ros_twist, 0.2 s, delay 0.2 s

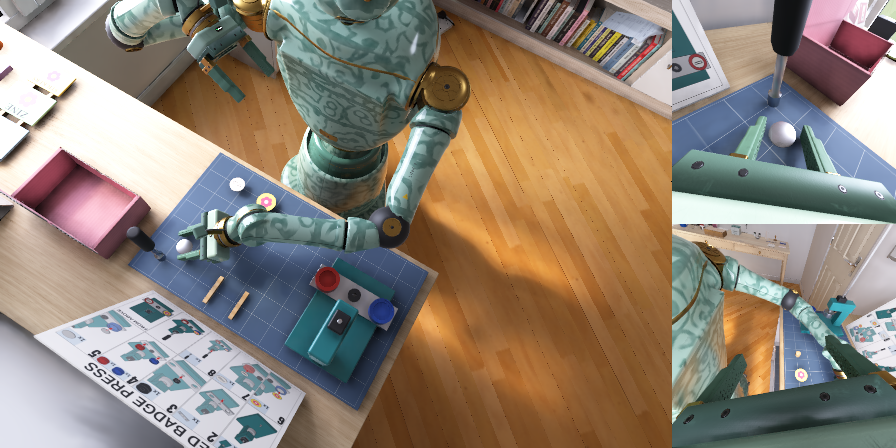R 334 -95 1141, 11 87 -48, 93 8 36, 110. L 644 -117 864, 47 -70 -54, -82 -57 1, 48. Base. Camera 760 278 1815, -34 -11 -93, -49 87 8

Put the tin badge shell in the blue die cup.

right_twist: {linear: {x: 0.000, y: 0.000, z: 0.000}, angular: {x: 0.00, y: 0.00, z: 0.00}}
right_gripper: {position: 0.110}
left_twist: {linear: {x: 0.000, y: 0.000, z: 0.000}, angular: {x: -0.01, y: 0.03, z: 0.00}}
left_gripper: {position: 0.042}
cmd_vel: {linear: {x: 0.000, y: 0.000}, angular: {z: 0.00}}
